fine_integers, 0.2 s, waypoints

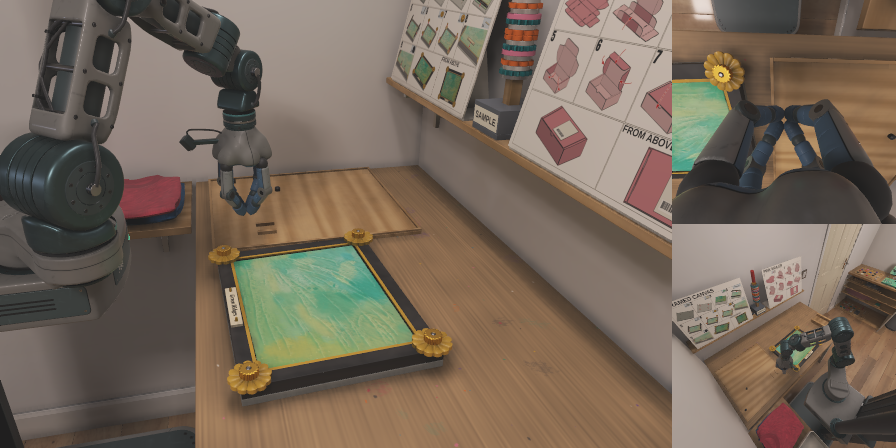R 396 130 95, 0 2 -100, 69 72 1, 7, tips 0 -13 157, 14 0 157, 0 13 157, -13 0 157. Base. Camera 341 -844 520, 21 87 -44, 97 -23 1
39563,13033,9490,-11650,-29064,-309,684,0,-1290,15742,1355,0,15699,0,1294,15715,-1319,0,15729,0,0,0

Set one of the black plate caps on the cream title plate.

39692,18445,9485,-11767,-28961,-414,764,0,-1303,15758,1309,0,15710,0,1344,15739,-1324,0,15742,-2,0,0
